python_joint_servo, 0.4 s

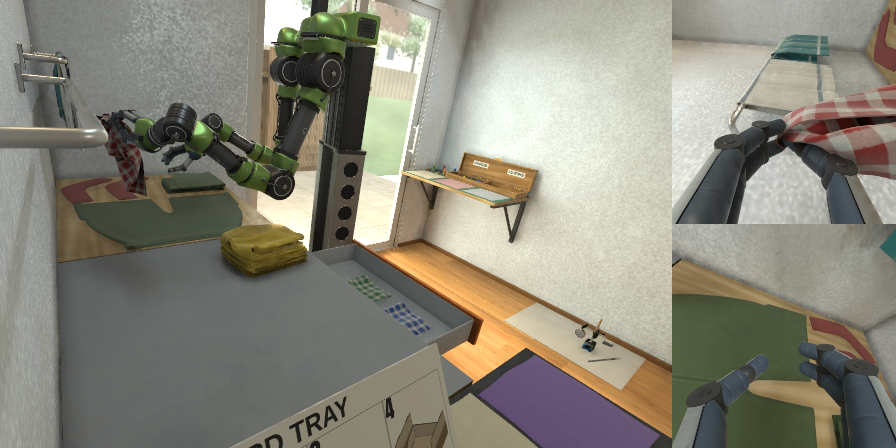R joints -6 -7 127 28 -88 52, 550 -132 1021, 82 0 -57, 33 -82 47, 32, tips 0 -25 146, 12 24 147, -12 24 147. L joints 19 17 111 51 -91 -45, 658 201 1219, 70 -70 17, 12 -12 -99, 0, tips 0 7 146, 12 -7 147, -12 -5 147. Torso joints 678. Base. Camera 473 1374 1382, -38 -85 -36, -92 36 12
right.servo_j([-0.102, -0.116, 2.214, 0.497, -1.536, 0.913])
right.gripper.move(0.032)
right.move_thumb(0.000, -0.025, 0.146)
right.move_index(0.012, 0.024, 0.147)
right.move_middle(-0.012, 0.024, 0.147)
left.servo_j([0.338, 0.288, 1.943, 0.898, -1.586, -0.792])
left.gripper.move(0.000)
left.move_thumb(0.000, 0.007, 0.146)
left.move_index(0.012, -0.007, 0.147)
left.move_middle(-0.012, -0.005, 0.147)
torso.move(0.678)
base.move(0.000, 0.000, 0.000)

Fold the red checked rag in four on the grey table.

left.servo_j([0.340, 0.285, 1.944, 0.899, -1.585, -0.793])
left.move_thumb(0.000, -0.026, 0.124)
left.move_index(0.012, 0.020, 0.132)
left.move_middle(-0.012, 0.020, 0.133)
